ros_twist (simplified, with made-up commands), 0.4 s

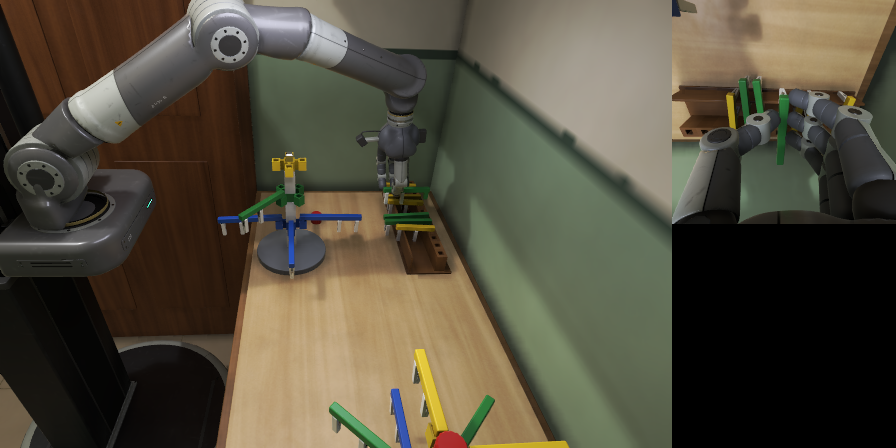R 741 223 143, 8 7 -99, -2 100 7, 7, tips 0 -16 176, 30 14 178, 0 14 178, -30 13 178. Base. Camera 514 -698 675, 7 81 -58, 100 -6 4

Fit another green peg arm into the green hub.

twist: {linear: {x: -0.011, y: 0.000, z: 0.025}, angular: {x: 0.02, y: -0.01, z: -0.16}}
gripper: {position: 0.000}
thumb: {thumb_x: 0.000, thumb_y: 0.017, thumb_z: -0.009}
index: {index_x: 0.000, index_y: -0.012, index_z: -0.004}
middle: {middle_x: 0.000, middle_y: -0.011, middle_z: -0.006}
ring: {ring_x: 0.000, ring_y: -0.014, ring_z: -0.005}
cmd_vel: {linear: {x: 0.000, y: 0.000}, angular: {z: 0.000}}
